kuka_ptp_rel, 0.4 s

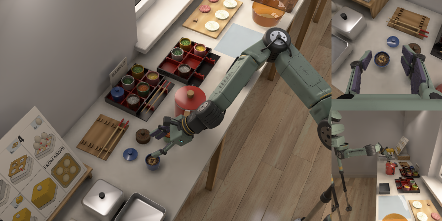R joints 31 104 -92 119 -119 60 69, 743 291 124, 59 36 -72, 53 -85 1, 69. Torso joints 601. Base. Camera 335 884 1247, 32 -52 -79, -84 -54 1

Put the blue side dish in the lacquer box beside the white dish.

PTP_REL {A1 -2.63, A2 -2.76, A3 -3.23, A4 -0.17, A5 -5.13, A6 0.49, A7 3.20}
